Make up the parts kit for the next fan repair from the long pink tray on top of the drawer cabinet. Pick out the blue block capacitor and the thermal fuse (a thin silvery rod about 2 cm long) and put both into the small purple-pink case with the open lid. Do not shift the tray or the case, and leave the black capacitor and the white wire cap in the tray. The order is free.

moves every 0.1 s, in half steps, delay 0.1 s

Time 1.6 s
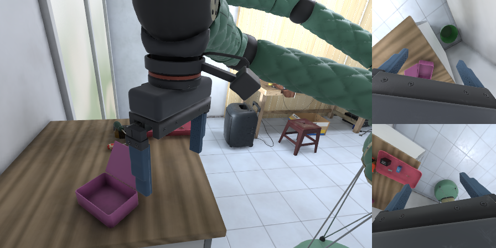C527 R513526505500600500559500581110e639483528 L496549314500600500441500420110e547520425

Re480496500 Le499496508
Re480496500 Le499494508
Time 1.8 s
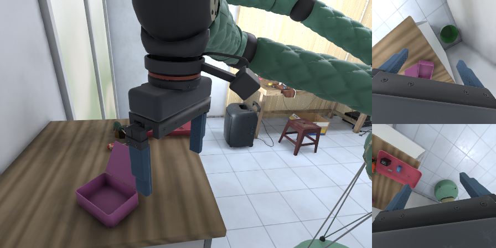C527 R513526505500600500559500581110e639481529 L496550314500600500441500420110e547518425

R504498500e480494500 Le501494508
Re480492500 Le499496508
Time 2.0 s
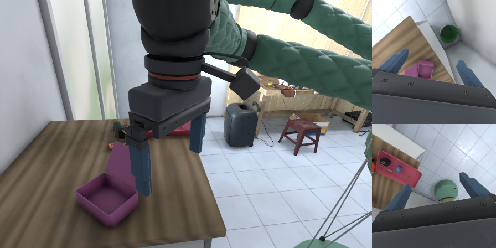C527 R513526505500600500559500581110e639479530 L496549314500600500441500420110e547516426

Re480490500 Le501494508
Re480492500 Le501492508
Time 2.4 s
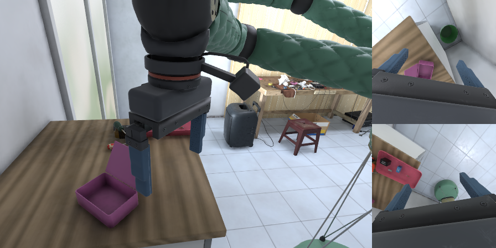C527 R513526505500600500559500581110e639473532 L496550314500600500441500420110e547513427

Re480494500 Le501494506
Re480492500 Le501492506
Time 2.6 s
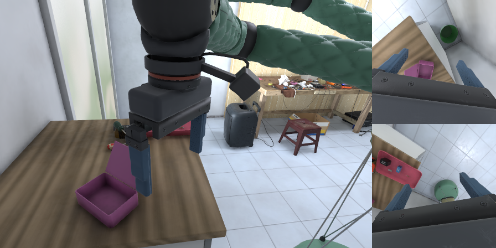C527 R513526505500600500559500581110e638471533 L496550314500600500441500420110e547511427

Re480492500 Le503492506
Re480492498 Le503492506
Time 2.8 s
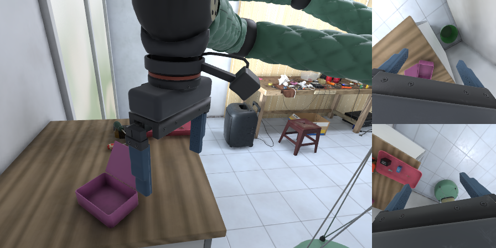C527 R513526505500600500559500581110e638468534 L496549314500600500441500420110e546509427

Re480494498 Le503490506
Re480494498 Le503492506
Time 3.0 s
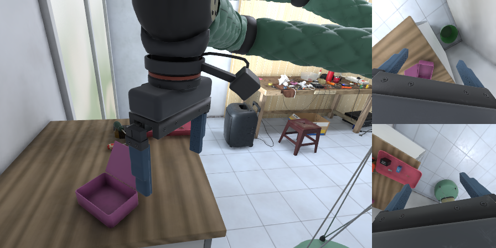C527 R513526505500600500559500581110e638465535 L496550314500600500441500420110e546507427

Re478494496 Le503492506
Re478494496 Le502490504
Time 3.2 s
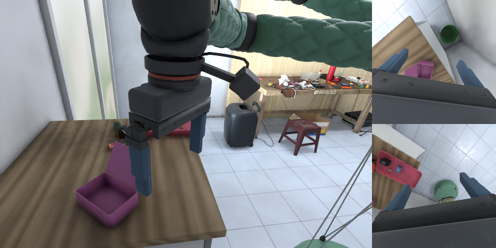C527 R513526505500600500559500581110e638463535 L496550314500600500441500420110e546505428

Re478494496 Le502490504
Re480494496 Le502490504
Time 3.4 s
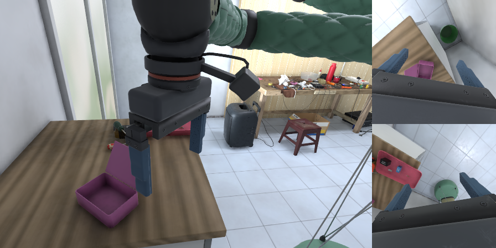C527 R513526505500600500559500581110e637460536 L496550314500600500441500420110e547503428

Re480494496 Le504490504
Re477494494 Le504490504
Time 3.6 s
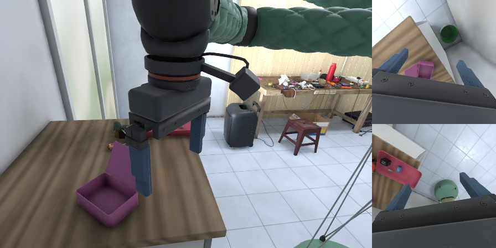C527 R513526505500600500559500581110e637458537 L496550314500600500441500420110e547501428

Re477494494 Le504490504
Re477494494 Le504488504
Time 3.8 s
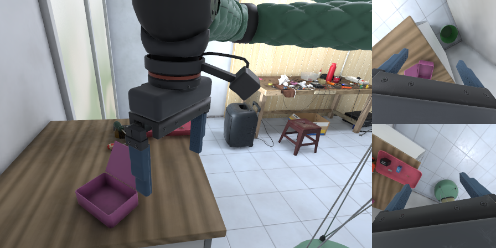C527 R513526505500600500559500581110e636455537 L496549314500600500441500420110e547499428

Re477494494 Le504488504
Re477494494 Le504488504
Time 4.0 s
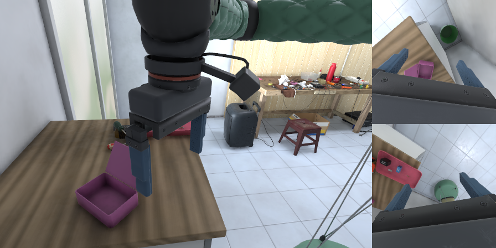C527 R513526505500600500559500581110e636452538 L496550314500600500441500420110e547497428

Re477494492 Le504488502
Re477496492 Le504488502
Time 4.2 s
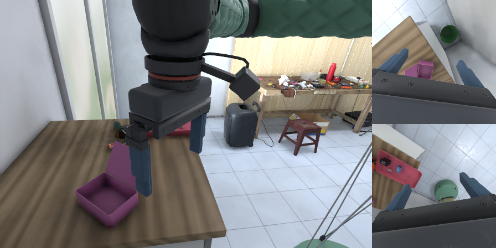C527 R513526505500600500559500581110e635450538 L496550314500600500441500420110e547495428

Re477496492 Le504488502
Re477496492 Le506486501
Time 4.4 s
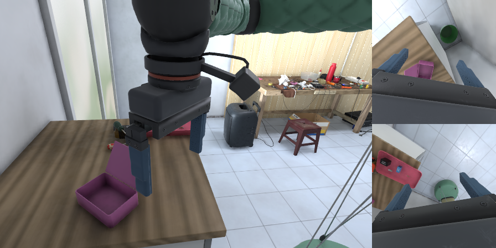C527 R513526505500600500559500581110e635447538 L496550314500600500441500420110e547492428

Re479496490 Le506486501
Re479500490 Le504490502
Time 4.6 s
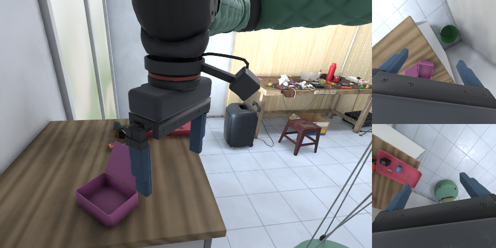C527 R513526505500600500559500581110e634444539 L496550314500600500441500420110e547490428

R504496500e479502490 Le504492502
Re479504490 Le504492502
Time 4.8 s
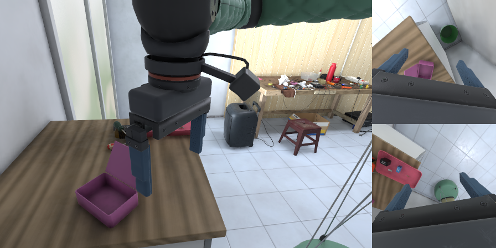C527 R513526505500600500559500581110e634442539 L496550314500600500441500419110e548488428

Re479504490 Le504492502
Re481506490 Le504494502
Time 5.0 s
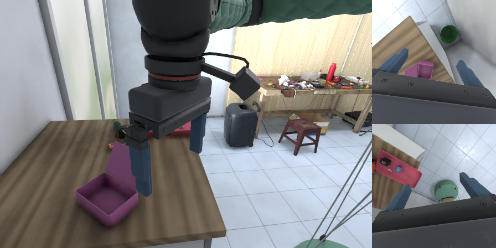C527 R513526505500600500559500581110e633441539 L496550314500600500441500419110e548487428

Re481508490 Le504494502
Re481510490 L504494500e504496502
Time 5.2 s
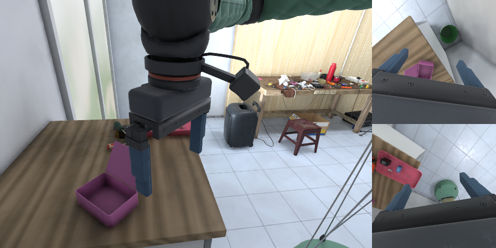C527 R513526505500600500559500581110e633439539 L496550314500600500441500419110e548485427

Re481508488 Le504496502
Re481510488 Le504498502
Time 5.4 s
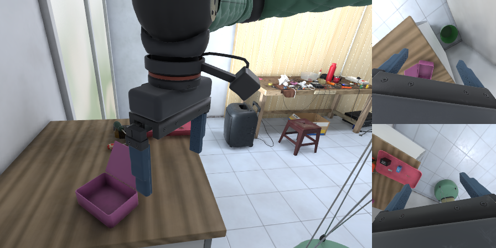C527 R513526505500600500559500581110e633438539 L496549314500600500441500420110e548484427

R504494502
Re483512487 Le504500502
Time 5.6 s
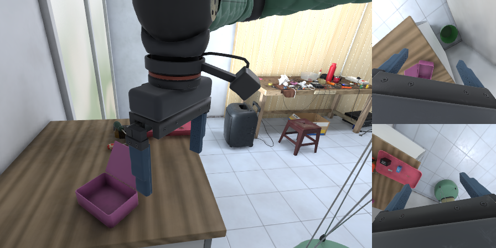C527 R513526505500600500559500581110e632437539 L496550314500600500441500420110e548483427

hold
Re483514487 Le504498502
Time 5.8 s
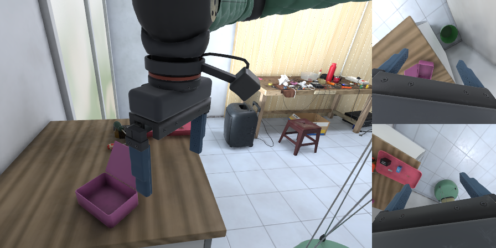C527 R513526505500600500559500581110e632436539 L496550314500600500441500420110e549483427

R504496500
hold
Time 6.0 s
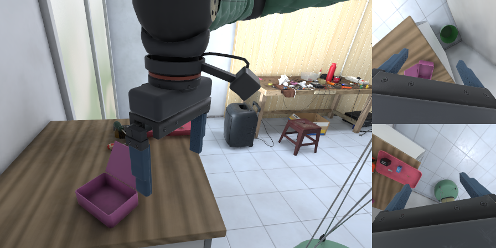C527 R513526505500600500559500581110e632436539 L496550314500600500441500420110e549482427

hold
hold
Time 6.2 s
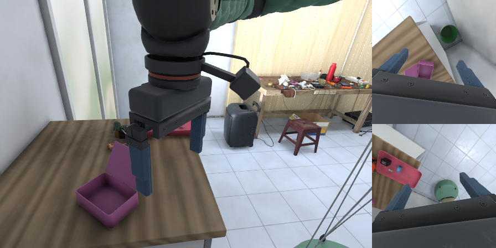C527 R513526505500600500559500581110e632435539 L496550314500600500441500420110e549482427

R504496500 L502498518
L500502540
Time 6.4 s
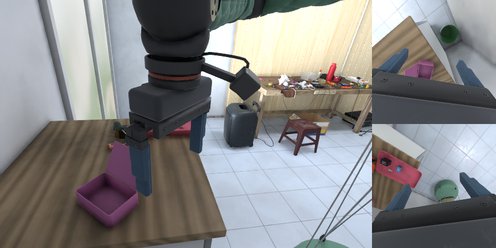C527 R513526505500600500559500581110e632435539 L496549314500600500441500420110e549482427

L498508564500504500500
L495512583500508500493
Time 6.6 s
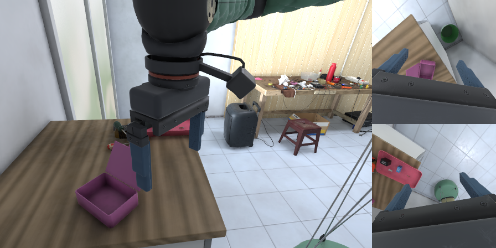C527 R513526505500600500559500581110e632435539 L495550318500600500441500420110e551482430

R504496502 L494514595500512500500
L493516603500516500486
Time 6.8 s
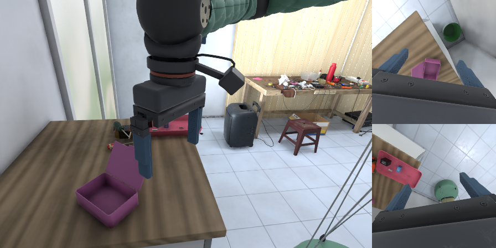C527 R513526505500600500559500581110e632435539 L495552327500600500438500421110e555482436

L493518603500518502500
L493518603500518502494
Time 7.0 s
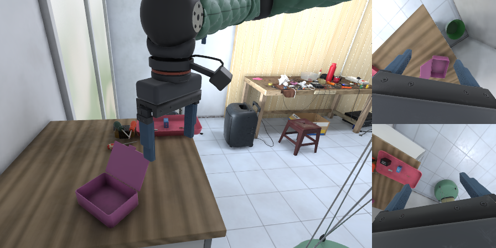C527 R513526505500600500559500581110e632435539 L493554338500600500434500425096e562482442

L493518601500518500500
L492516597500518500500
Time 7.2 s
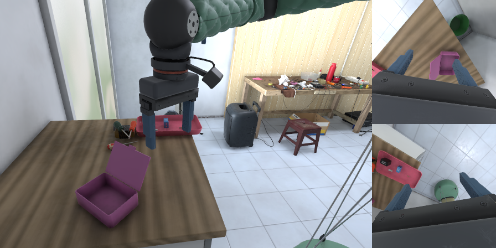C527 R513526505500600500559500581110e632435539 L492556349500600500429500430090e568483448

L497510560500512500500e522478522
Le492448505
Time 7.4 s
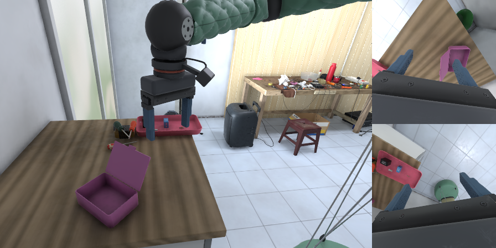C527 R513526505500600500559500581110e632435539 L491559360500600500424500435090e574483453

L500494500e477436494
Le475434490
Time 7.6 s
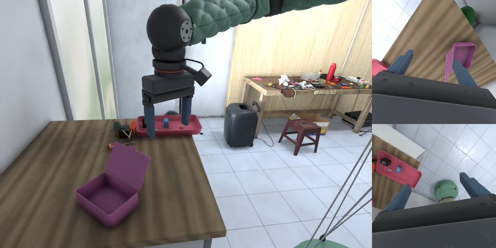C527 R513526506500600500559500581110e632435539 L491559363500600500423500436090e574477454

R502496498 Le477440488
Le477436486
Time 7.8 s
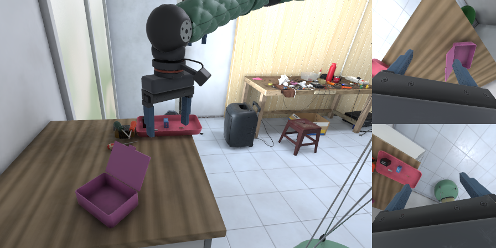C527 R513526506500600500559500581110e632435539 L491559363500600500423500436090e572469453

R504496500 L504496500e474438482
L504496502e478442482
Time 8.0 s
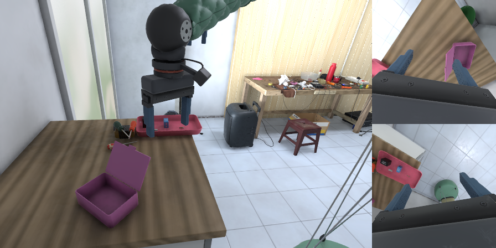C527 R513526505500600500559500581110e632435539 L491559362500600500423500436090e569461452

Le476440476
Le476444474
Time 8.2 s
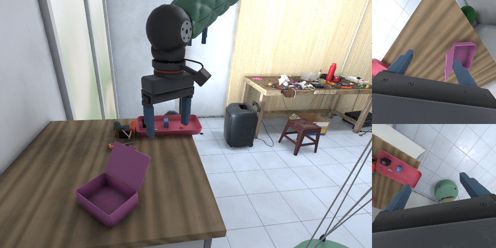C527 R513526505500600500559500581110e632435539 L491559363500600500423500436090e567454450

Le478448474
Le477446472
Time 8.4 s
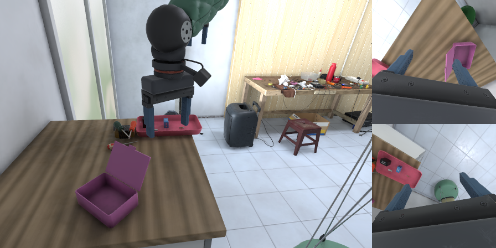C527 R513526505500600500559500581110e632436539 L491560363500600500423500436090e565446447

Le475450466
R504498500 L502496502500500500493e477452466
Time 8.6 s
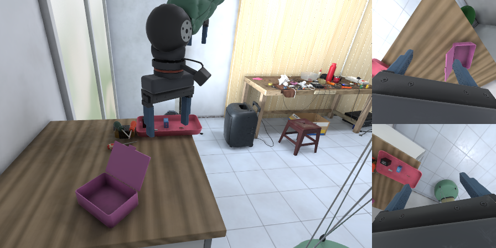C527 R513526505500600500559500581110e632435539 L491559363500600500423500436090e563439444

L501502532500506500500e495476488
L496510575500514500487e520508522
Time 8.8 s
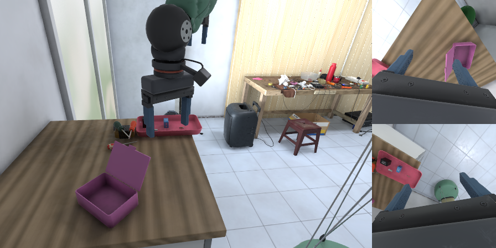C527 R513526505500600500559500581110e632435539 L491559363500600500423500436090e560432440

L493514603500520500500
L493518609500520500493
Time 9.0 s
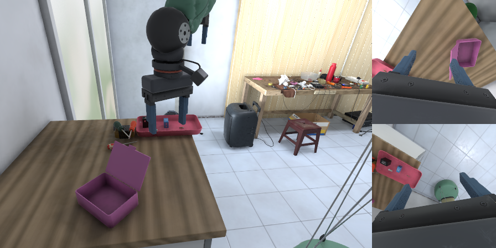C527 R513526505500600500559500581110e632435539 L490561370500600500420500440077e563430442

R504498502 L493518603500518500500
R504496500 L493518603500518500494
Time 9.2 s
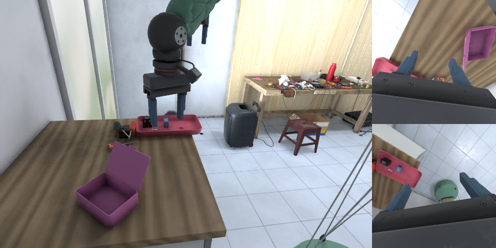C527 R513526505500600500559500581110e632435539 L489563382500600500416500446070e568432447

L493518601500520500500
L493518599502520502494e526530526
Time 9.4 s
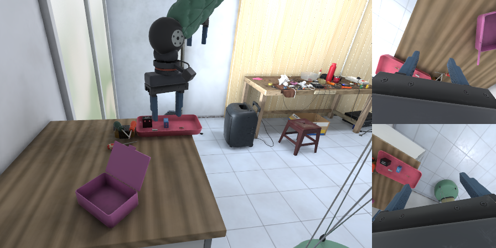C527 R513526506500600500559500581110e632435539 L488565393500600499412500452064e572435452

L493516599502518502500e520532520
L491516605500520500493e522538522
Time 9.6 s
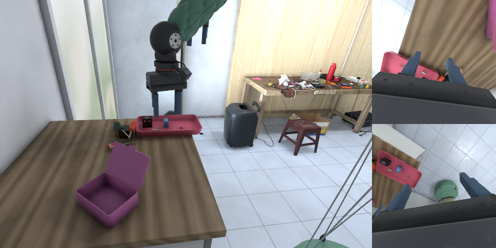C527 R513526505500600500559500581110e632435539 L487568404500600500409500459058e576436455

R502496500 L493520607500520500500e516536517
L493520603500518500494e498522502
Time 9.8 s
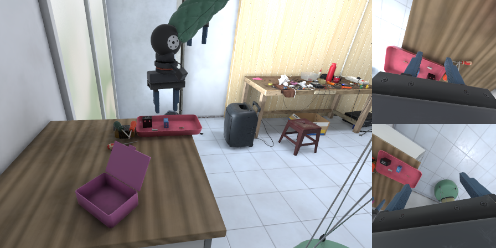C527 R513526505500600500559500581110e632435539 L485570415500600500406500465051e579438458

L491522601502518500500e490516495
L491524601502520502497e481522492
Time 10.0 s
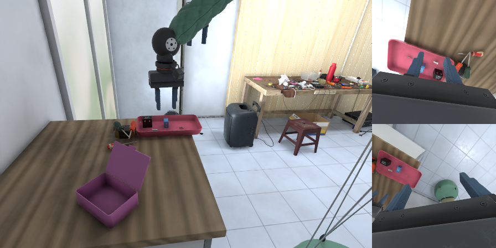C527 R513526506500600500559500581110e632435539 L485572427500600499404500472045e581439459

L492532593500518502500e484540495
L492540589500514500500
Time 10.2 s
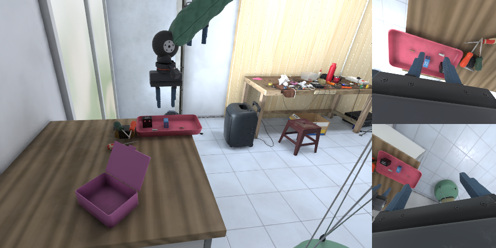C527 R513526506500600500559500581110e632435539 L484575435500600500403500477042e580438459

L496546571502508500500
L498548550
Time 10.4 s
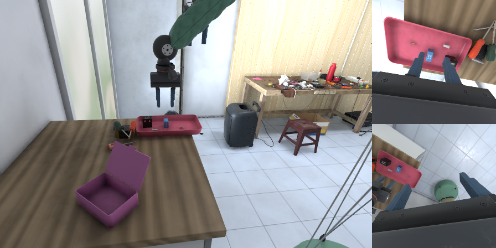C527 R513526505500600500559500581110e632435539 L482580447500600499401500484042e580442459

L498540526502502502500
L501530510
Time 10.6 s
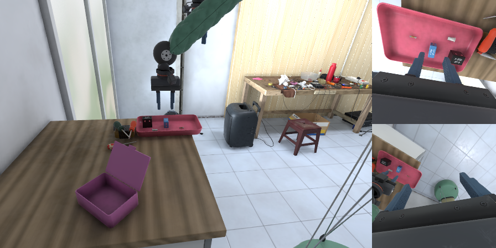C527 R513526506500600500559500581110e632435539 L482585454500600500401500486042e580448460

L502514500
L502504496500500500500
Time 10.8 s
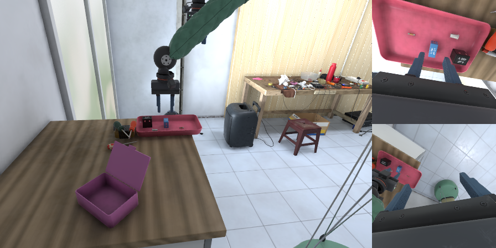C527 R513526506500600500559500581110e632435539 L481589455500600500401500487042e580451460

hold
hold
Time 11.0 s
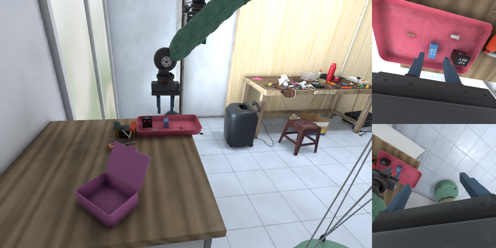C527 R513526506500600500559500581110e632435539 L481590455500600500401500487042e580451460

hold
hold
L502496498
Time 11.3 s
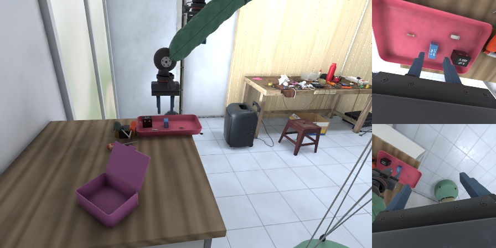C527 R513526506500600500559500581110e632435539 L481590455500600500401500487042e580452460

L502494496
hold
L502494498
